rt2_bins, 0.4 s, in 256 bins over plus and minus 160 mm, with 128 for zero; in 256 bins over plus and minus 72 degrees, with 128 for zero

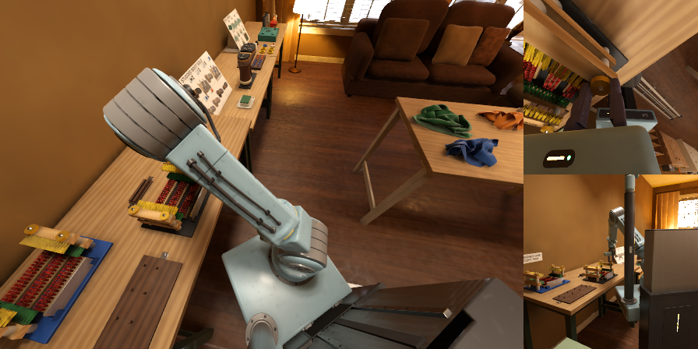R 525 167 939, 0 0 -100, 30 -95 0, 27. Camera 4 150 1464, 52 -28 -81, -47 -88 0

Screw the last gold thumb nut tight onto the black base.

0 127 128 128 128 128 126 110
